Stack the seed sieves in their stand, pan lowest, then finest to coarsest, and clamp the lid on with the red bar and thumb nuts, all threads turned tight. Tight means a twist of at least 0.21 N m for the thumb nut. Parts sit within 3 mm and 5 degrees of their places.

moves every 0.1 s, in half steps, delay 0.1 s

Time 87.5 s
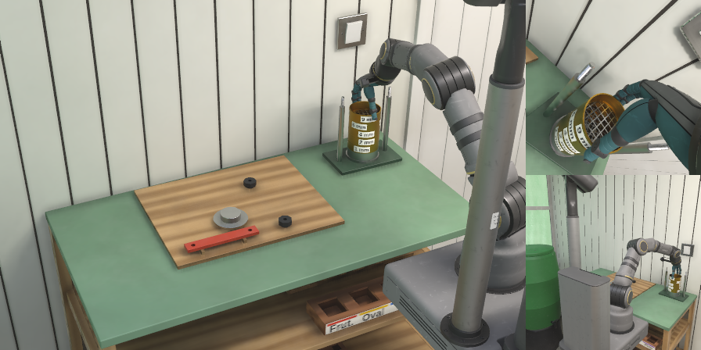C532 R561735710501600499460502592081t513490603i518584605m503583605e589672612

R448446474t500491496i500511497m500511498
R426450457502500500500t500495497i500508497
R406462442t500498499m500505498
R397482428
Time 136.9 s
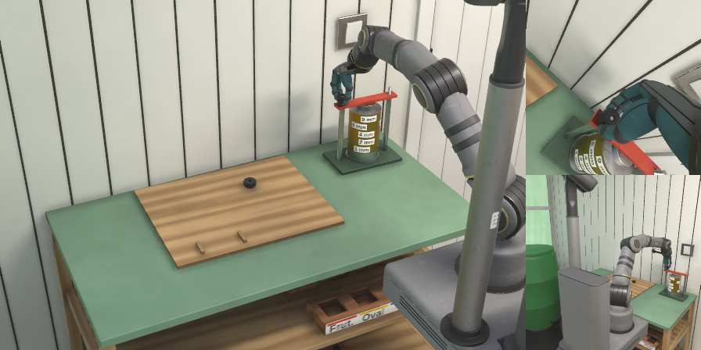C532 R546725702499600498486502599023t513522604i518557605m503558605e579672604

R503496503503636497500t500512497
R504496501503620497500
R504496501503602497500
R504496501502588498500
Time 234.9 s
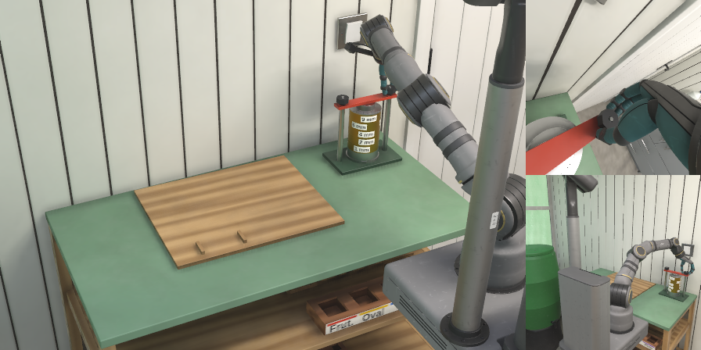C532 R578725716500600499548501588034t511515605i518562605m503561606e580680615

R502502498500368500500
R500498500502368502500m500501500
R500496500502368502500
R500492500502368502500
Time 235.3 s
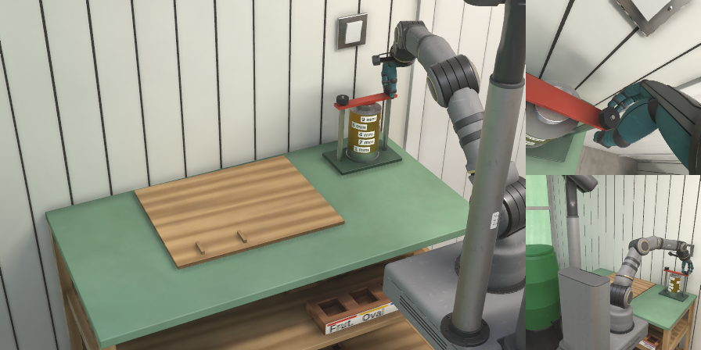C532 R577726716501600499471502596041t512512605i518566605m503566606e596671615

R502492502502372502500
R503494503501384504500
R503498503501396504500
R504500501499422504500
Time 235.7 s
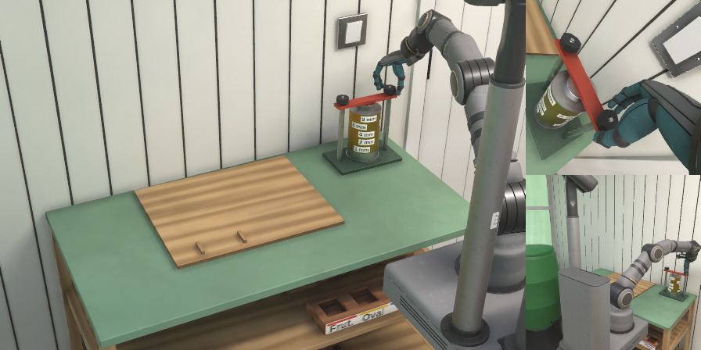C532 R577725716501600500415501553041t512512605i518566605m503566606e607680627

R504500499499454504500
hold
hold
hold
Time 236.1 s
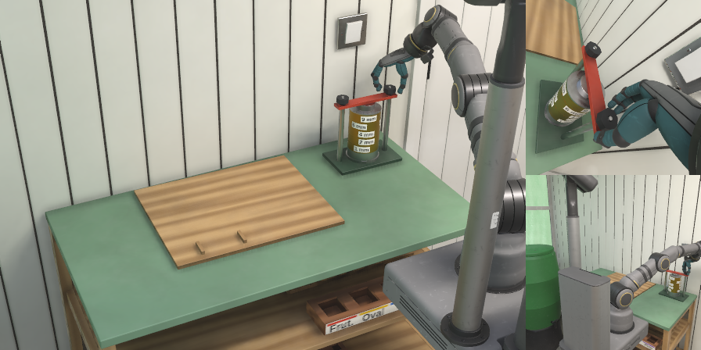C532 R578725716500600500406500535041t512512605i518566605m503566606e609689632

Rt500501500i500499500m500499500
R500500500500504500500t500507500i500494500m500493500
R500500498500508500500t500512500i500488500m500488500
R500498498500516500500t500512500i500488500m500487500
R500498500500530500500t500504500m500494500
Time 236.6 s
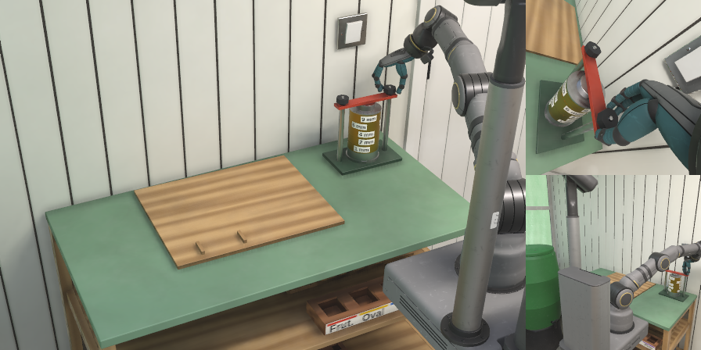C532 R578725716500600500408500539026t512519605i518558606m503557606e609686631

R500500500498564500500t501505498i499498498m501501498
R502500500498598500500t502511497i499496498m501500498
R502500498500622498500t503515496i499494498m500498498e439422417
R502498500500632498500t503513497m500497499
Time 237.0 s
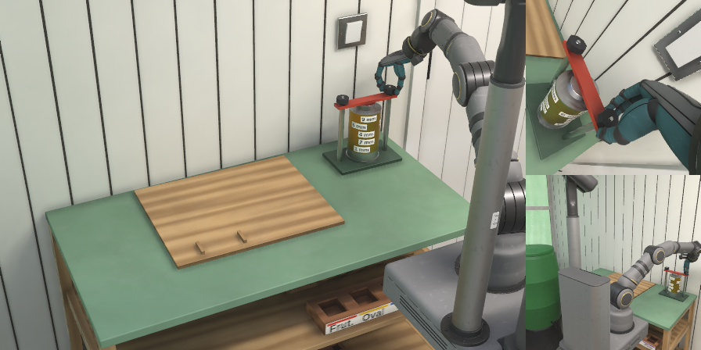C532 R578725716500600499431501572025t512519604i518557605m504557605e603673620

R502498500502634498500t502514497i499491498m500494499
R502498500502634500500t502513497
R502498500502634498500
R502496502502632498500
